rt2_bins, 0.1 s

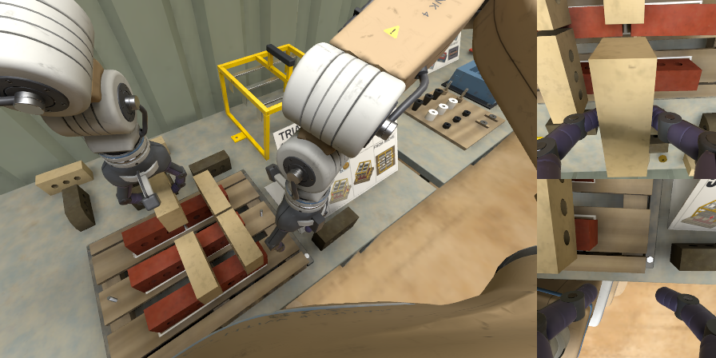R 239 -128 191, 1 0 -100, 27 -96 1, 52, tips 0 -35 146, 0 34 146. L 386 101 236, 18 5 -98, -26 96 0, 33, tips 0 24 145, 0 -25 146. Base. Camera 88 -23 612, 57 -19 -80, -31 -95 0

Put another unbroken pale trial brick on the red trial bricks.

0 128 128 128 128 128 128 149 128 128 128 128 128 128 128 128 124 128 128 128 219 128 128 128 128 128 128 128 128 128
